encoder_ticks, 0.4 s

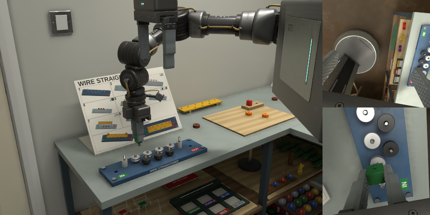R joints 94 24 -111 88 -70 4 116, 559 -211 112, 0 0 -100, -62 78 0, 23. L joints 149 10 -128 106 -49 49 -145, 457 107 442, 0 0 -100, 50 -87 0, 110. Torso joints 737. Base. Camera 396 734 554, 8 -94 -33, -100 -7 -3
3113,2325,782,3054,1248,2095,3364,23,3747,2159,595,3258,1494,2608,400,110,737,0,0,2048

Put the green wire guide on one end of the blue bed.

3087,2163,753,2797,1268,2169,3289,13,3748,2158,596,3257,1494,2610,400,110,737,0,0,2048
